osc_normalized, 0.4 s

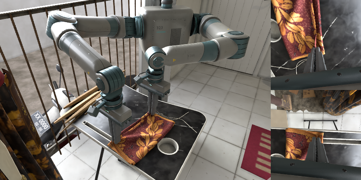R 662 -365 798, 0 0 -100, -80 -61 0, 2. L 530 -191 798, 0 0 -100, -80 -61 1, 2. Camera 1138 -371 1329, -82 14 -55, 17 99 -1

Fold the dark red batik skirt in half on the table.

[-0.059, -0.049, -0.069, 0.000, 0.000, 0.000, 0.94, -0.065, -0.048, -0.071, 0.000, 0.000, 0.000, 0.94]
